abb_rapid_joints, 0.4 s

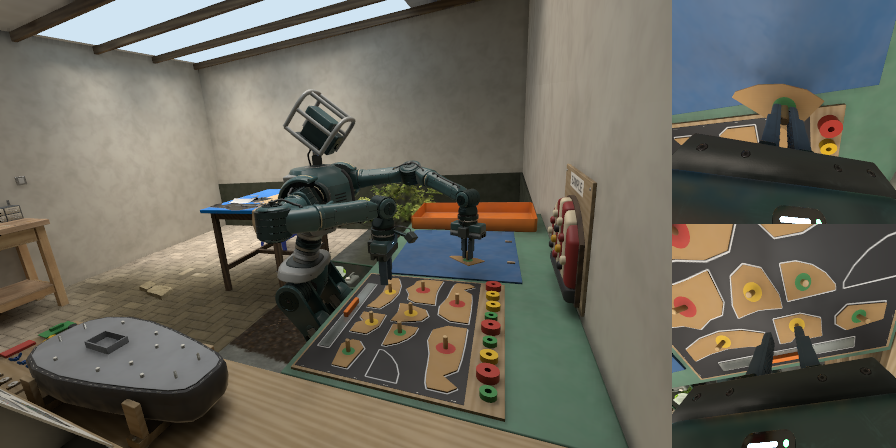R joints 119 83 -119 129 -88 88 -127, 328 -336 149, -1 -1 -100, -14 -99 1, 30. L joints 96 0 -115 52 111 -75 109, 566 5 94, -1 0 -100, 87 -49 -1, 10. Torso joints 398. Base. Camera 496 -1234 559, -31 92 -25, 95 29 -10
T_ROB_R: MoveAbsJ [118.5,82.7,-119.3,129.1,-88.0,87.6,-126.6], vmax, fine, tool0;
T_ROB_R: g_MoveTo 29.5;
T_ROB_L: MoveAbsJ [95.9,-0.5,-115.3,51.9,111.2,-74.6,109.0], vmax, fine, tool0;
T_ROB_L: g_MoveTo 10.4;
Set_torso [397.9];
Set_base [0.0,0.0,0.0];

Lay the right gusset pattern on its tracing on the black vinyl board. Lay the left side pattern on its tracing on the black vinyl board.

T_ROB_R: MoveAbsJ [118.6,82.8,-119.3,129.2,-88.0,87.7,-126.5], vmax, fine, tool0;
T_ROB_L: MoveAbsJ [96.0,-0.3,-115.3,52.3,111.1,-74.4,109.2], vmax, fine, tool0;
T_ROB_L: g_MoveTo 0.0;
Set_base [-5.8,-48.4,-12.6];
